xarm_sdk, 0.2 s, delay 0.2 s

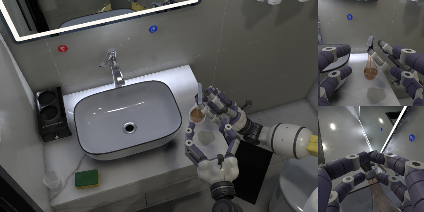R 911 -136 860, 40 63 66, 91 -22 -34, 0, tips 29 -15 230, 29 10 229, -29 26 234, -29 -27 234. L 747 -69 882, 97 -23 0, -23 -97 0, 100, tips 29 63 235, 29 -63 234, -29 -63 235, -29 63 235. Camera 144 326 2032, 55 -18 -81, -34 -94 -3
right.set_servo_cartesian([911.1, -135.5, 859.7, -27.3, -41.9, -84.8])
right.set_gripper_position(1)
right.move_thumb(29.5, -15.5, 230.3)
right.move_index(29.5, 10.5, 228.8)
right.move_middle(-29.5, 26.3, 233.9)
right.move_ring(-29.5, -27.1, 234.5)
left.set_servo_cartesian([746.6, -69.4, 882.4, 145.3, -89.7, 21.4])
left.set_gripper_position(422)
left.move_thumb(29.5, 62.7, 234.8)
left.move_index(29.5, -63.1, 234.4)
left.move_middle(-29.5, -62.8, 234.8)
left.move_ring(-29.5, 62.9, 234.8)

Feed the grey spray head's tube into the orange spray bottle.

right.set_servo_cartesian([910.7, -136.4, 857.6, -27.4, -41.9, -84.8])
right.set_gripper_position(21)
right.move_thumb(29.5, -18.5, 231.3)
right.move_index(29.5, 14.5, 229.8)
right.move_middle(-29.5, 13.3, 229.9)
right.move_ring(-29.5, -13.1, 229.5)
left.set_servo_cartesian([746.6, -69.3, 882.4, 145.1, -89.7, 21.6])
left.move_thumb(29.5, 62.7, 235.0)
left.move_index(29.5, -62.4, 234.8)
left.move_middle(-29.5, -63.0, 234.9)
left.move_ring(-29.5, 63.1, 234.8)
